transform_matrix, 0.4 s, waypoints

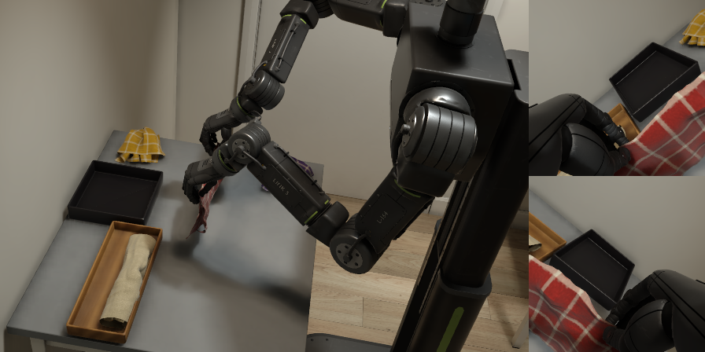R 485 -139 159, 0 8 -100, 100 1 0, 0, tips 13 36 102, 17 48 104, 3 48 104, -11 45 103, -23 46 92. L 484 17 158, -1 -7 -100, -100 -1 1, 0, tips 14 -38 102, 18 -48 105, 3 -46 104, -11 -43 102, -23 -45 91. Base. Camera 286 1093 1111, 5 -78 -63, -98 -15 11
right matrix: -0.013 1.000 0.002 0.485 0.997 0.013 0.076 -0.139 0.076 0.002 -0.997 0.159; gripper: 0.000; thumb: 0.013 0.036 0.102; index: 0.017 0.048 0.104; middle: 0.003 0.048 0.104; ring: -0.011 0.045 0.103; little: -0.023 0.046 0.092
left matrix: 0.008 -1.000 -0.006 0.484 -0.998 -0.008 -0.067 0.017 0.067 0.006 -0.998 0.158; gripper: 0.000; thumb: 0.014 -0.038 0.102; index: 0.018 -0.048 0.105; middle: 0.003 -0.046 0.104; ring: -0.011 -0.043 0.102; little: -0.023 -0.045 0.091
base: 0.000 0.000 0.000

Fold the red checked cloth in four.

right matrix: -0.004 1.000 0.001 0.490 0.997 0.004 0.077 -0.150 0.077 0.002 -0.997 0.158; thumb: 0.015 0.050 0.096; index: 0.017 0.039 0.101; middle: 0.004 0.046 0.103; ring: -0.011 0.046 0.102
left matrix: -0.009 -1.000 -0.005 0.491 -0.997 0.009 -0.072 0.008 0.072 0.005 -0.997 0.157; thumb: 0.015 -0.050 0.096; index: 0.017 -0.037 0.101; middle: 0.003 -0.044 0.103
